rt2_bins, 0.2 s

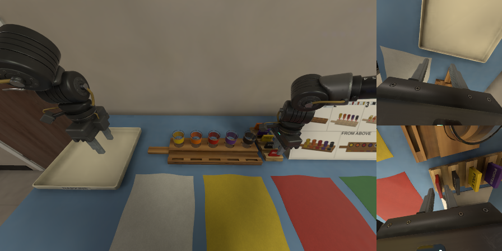R 469 -397 890, 0 -18 -98, 100 -1 0, 25. L 411 291 1001, 0 -1 -100, 100 -1 0, 51. Base. Head 0 43. Camera 133 0 1346, 73 0 -68, 0 -100 0

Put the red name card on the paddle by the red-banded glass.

0 128 126 119 129 128 128 197 128 128 128 128 128 128 136 128 128 128 128 128
